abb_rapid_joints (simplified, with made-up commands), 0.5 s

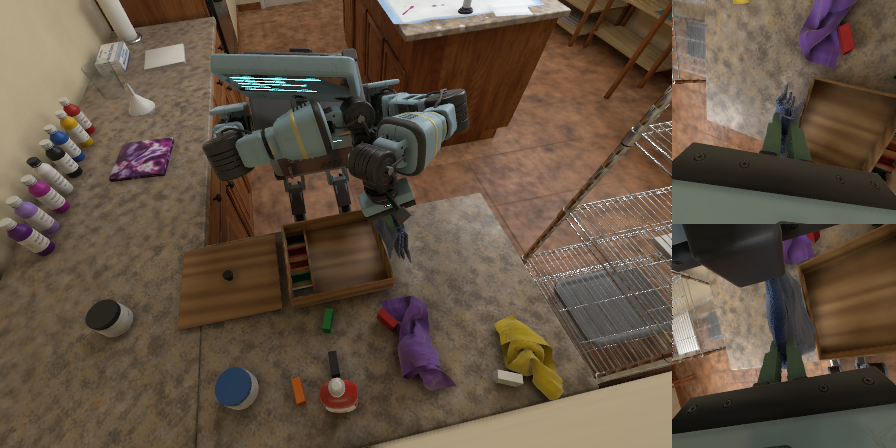R joints 149 -1 -81 87 96 -84 97, 448 145 1134, 37 28 -89, -2 -95 -30, 9. L joints 152 16 -99 74 105 -111 52, 555 143 1127, 8 31 -95, -1 -95 -31, 9. Torso joints 363. Base. Camera 964 -53 1763, -57 7 -82, 19 98 -5
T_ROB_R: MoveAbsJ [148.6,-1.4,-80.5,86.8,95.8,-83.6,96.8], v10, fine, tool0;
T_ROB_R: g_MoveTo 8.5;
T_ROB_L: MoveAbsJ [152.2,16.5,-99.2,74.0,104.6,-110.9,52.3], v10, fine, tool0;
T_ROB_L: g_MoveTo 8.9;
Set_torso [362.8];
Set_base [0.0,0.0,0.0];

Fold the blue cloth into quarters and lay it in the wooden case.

T_ROB_R: MoveAbsJ [148.6,-6.2,-81.2,81.8,94.9,-80.9,97.2], v80, fine, tool0;
T_ROB_R: g_MoveTo 6.0;
T_ROB_L: MoveAbsJ [152.4,22.6,-100.2,78.8,101.8,-111.4,49.6], v100, fine, tool0;
T_ROB_L: g_MoveTo 6.7;
Set_base [0.0,0.2,0.0];
